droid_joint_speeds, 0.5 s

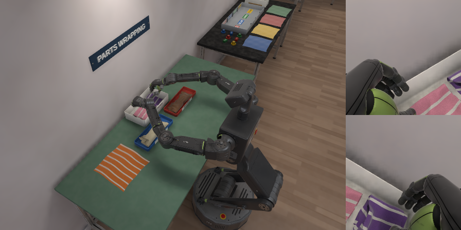R joints 95 21 -96 57 64 -48 50, 739 -127 131, 22 8 -97, 98 0 22, 37, tips 15 21 124, 21 72 126, 4 73 126, -12 73 122, -28 75 109. L joints 83 17 -72 56 57 -48 41, 736 57 144, 23 -28 -93, -96 9 -26, 29, tips 15 -25 124, 21 -69 125, 4 -69 125, -13 -69 122, -28 -71 109. Torso joints 346. Base. Camera -160 1021 1407, 37 -58 -73, -85 -53 -1

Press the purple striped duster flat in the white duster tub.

[-0.13, -0.08, -0.07, -0.06, -0.24, 0.05, 0.16, 0.79, 0.000, 0.010, 0.000, 0.000, -0.016, 0.000, 0.000, -0.015, 0.000, 0.000, -0.014, 0.000, 0.000, -0.014, 0.000, 0.00, 0.00, 0.00, 0.00, 0.00, 0.00, 0.00, 0.70, 0.000, 0.000, 0.000, 0.000, 0.000, 0.000, 0.000, 0.000, 0.000, 0.000, 0.000, 0.000, 0.000, 0.000, 0.000, 0.000, 0.000, 0.000, 0.000]
